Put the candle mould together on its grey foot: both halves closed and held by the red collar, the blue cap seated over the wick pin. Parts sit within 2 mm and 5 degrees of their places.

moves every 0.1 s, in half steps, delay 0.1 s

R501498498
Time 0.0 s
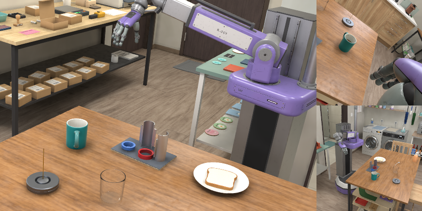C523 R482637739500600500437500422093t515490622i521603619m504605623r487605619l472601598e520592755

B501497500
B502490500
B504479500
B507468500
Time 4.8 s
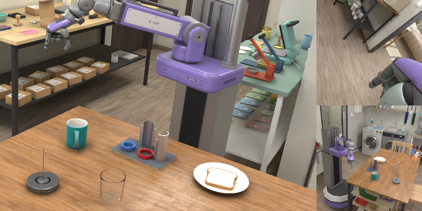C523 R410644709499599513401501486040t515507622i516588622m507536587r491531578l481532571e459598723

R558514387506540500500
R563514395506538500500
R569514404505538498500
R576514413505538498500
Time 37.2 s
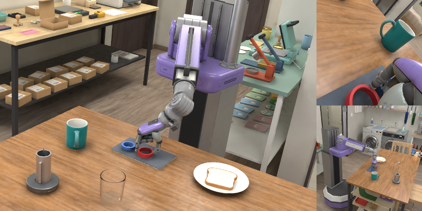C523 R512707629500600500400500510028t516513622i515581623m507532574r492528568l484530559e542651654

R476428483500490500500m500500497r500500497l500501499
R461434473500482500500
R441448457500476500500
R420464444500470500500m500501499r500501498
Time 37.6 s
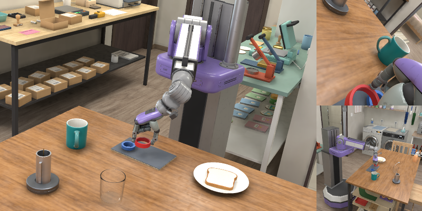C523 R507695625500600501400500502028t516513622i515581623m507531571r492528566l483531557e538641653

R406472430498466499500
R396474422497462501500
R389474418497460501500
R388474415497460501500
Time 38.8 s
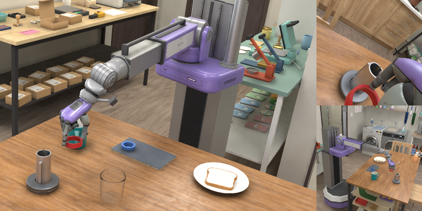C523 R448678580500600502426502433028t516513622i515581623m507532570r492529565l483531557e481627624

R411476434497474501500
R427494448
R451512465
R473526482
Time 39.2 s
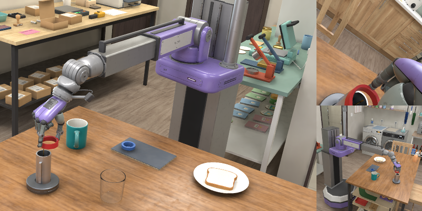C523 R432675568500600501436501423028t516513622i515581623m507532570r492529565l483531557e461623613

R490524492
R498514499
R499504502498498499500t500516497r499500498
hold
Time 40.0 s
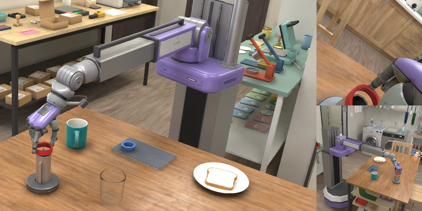C523 R429679566500600500437500423028t515513622i515581623m507532570r492529565l483531557e458627611

R502508505
R501510504
R501510503
R499510502
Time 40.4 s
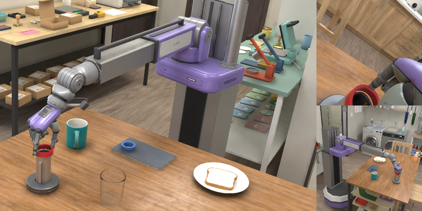C523 R430681566500600500437500423028t515513622i515581623m507532570r492529565l483531557e458629611

R501510503
R499510502
R499512502
R499512502
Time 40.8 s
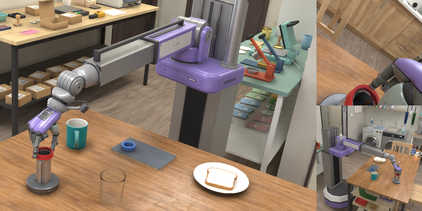C523 R430684566500600500437500423028t515513622i515581623m507532570r492529565l483531557e458631611

R501512503
R501508503
hold
hold
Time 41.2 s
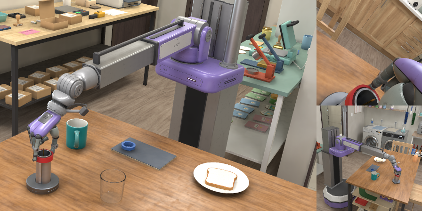C523 R430686566500600500437500423028t515513622i515581623m507532570r492529565l483531557e458633611

Rt500510499i501488500r500500499
R499498502t500502500i500497500
Rt500499500i500501500r499500500
Rr499500500
Rt500499500r500500499
R499494504i500501500r500500499
R501482504t500496500i500503500
R501464504t500493499i500507499m500501506r500500503l500500505
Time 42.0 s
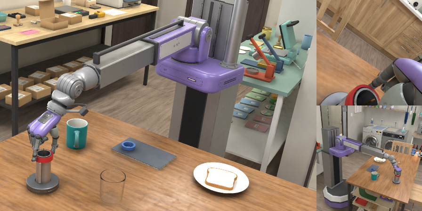C523 R430686566500600500437500423032t515511622i515584623m507532570r492529565l483531557e458633611

R505444508500502500500t500493500i500507499m500502511r500501506
R510434514t500496500m500502511l500501509
R521442529500508500500m499503508r500501503l500501505
R532464548501516498500m499502506r500501503
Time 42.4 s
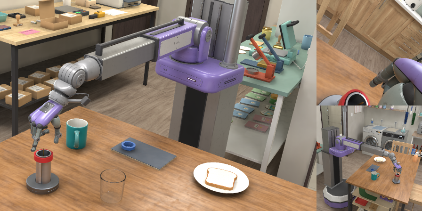C523 R431676568500600500436500423044t515504622i515591622m507534581r492529572l483531564e459626612

R550496569500528500500r500501503l500501502
R563520586500540500500r500501503l500501502
R577536600502548501500r499501503l500501502
R585538607503554499500m500501501r499501503l500501505
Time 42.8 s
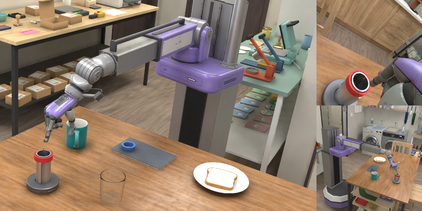C523 R441676581500600500422500438045t515503622i515591622m506536586r492531575l482532566e470624621

R593538608502556501500l500500504
R597534607500558500500r500500501
R599530608502558501500
R600528606503558499500
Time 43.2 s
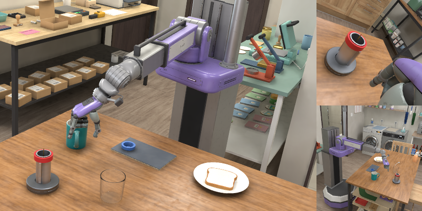C523 R458683600500600499405500469046t515503622i515591622m506537587r491532579l482532570e491630634

R603526605503558499500
R605526604503558499500
R605526604503558499500
R602528600503556499500
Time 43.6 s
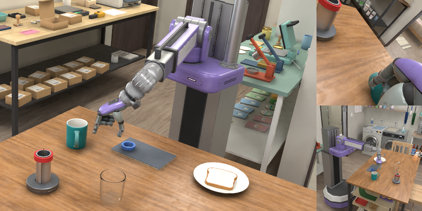C523 R477688620500600499400500506046t515503622i515591622m506537587r491531579l482532570e511634645

R594532593503548499500
R582536580503538499500
R556536556503522499500
R531534532
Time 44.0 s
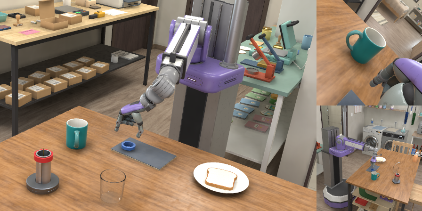C523 R494694636499600499406500535046t515503622i515591622m506537587r491531579l482532570e526639654

R512522515
hold
R499500502
hold
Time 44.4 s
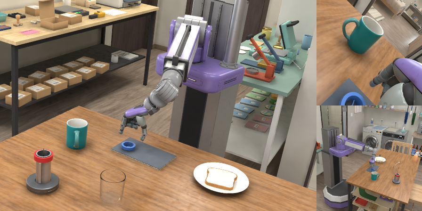C523 R497698639500600500407500537046t515503622i515591622m506537587r491531579l482532570e529642656

hold
R495508502t500502500i500498500
R492516505t500507500i500493501m500499498r500499497l501500499
R489528507t500501500i500499500m500499500r500500499l500500501
R489532507t500504500i500497500r500500499l500500501
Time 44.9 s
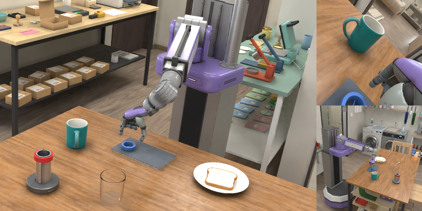C523 R496699639500600500407500537042t515506622i515589622m506536586r491531578l482532570e529643656

R492534504t500502500i500499500
R495534502t500499500i500492501m500501500
R497528501t500501500i500489501l500501501
R497522501t500504500i500487500
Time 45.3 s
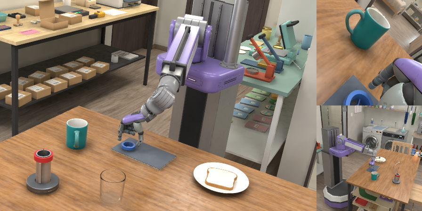C523 R495706639500600500407500537037t515508622i515585623m506536587r491531578l482532570e528649656

R499512504t500508500i499490500
Rt500510500
Rt500503500i500493500m500499500l501500500
Rt501508499i502485498m500498496r500499496l501499497
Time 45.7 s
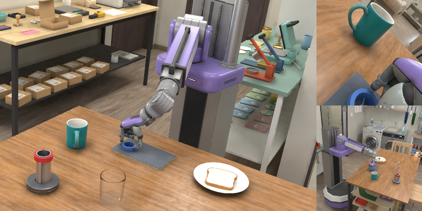C523 R495709640500600500407500537029t515511622i514575623m506537586r491531578l482532570e527651656

Rt501515498i503480497l502499496
Rm500498496r500499496l502499496
Ri502483497m500498496r500499496l502500496
Rm501498496r500499496l501499496
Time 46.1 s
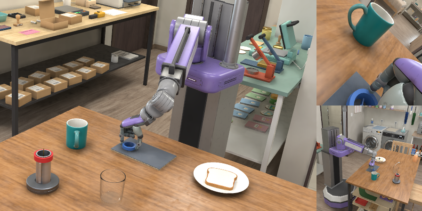C523 R495709640500600500407500537028t515511623i515573623m506535583r491531575l483531566e527651656

Rm501499496r500499496l501499496
Rm500499496r500499496l501499496
Rm500499496r500499496
R499492502t500515497m500499496r500499496l500500498
